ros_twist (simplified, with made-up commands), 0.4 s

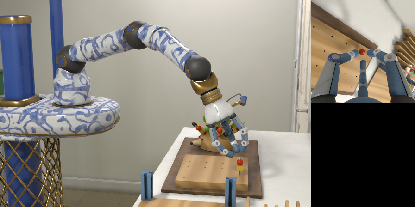R 703 -368 106, 45 -12 -88, 5 -99 16, 25, tips 0 -21 147, 17 10 146, -18 10 147. Base. Camera 765 -1654 503, -22 95 -20, 98 22 -1

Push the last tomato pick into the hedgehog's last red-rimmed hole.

twist: {linear: {x: 0.008, y: -0.001, z: -0.020}, angular: {x: 0.00, y: 0.00, z: 0.00}}
gripper: {position: 0.031}
thumb: {thumb_x: 0.000, thumb_y: -0.008, thumb_z: 0.000}
index: {index_x: 0.007, index_y: 0.005, index_z: 0.002}
middle: {middle_x: -0.006, middle_y: 0.003, middle_z: 0.001}
cmd_vel: {linear: {x: 0.000, y: 0.000}, angular: {z: 0.000}}
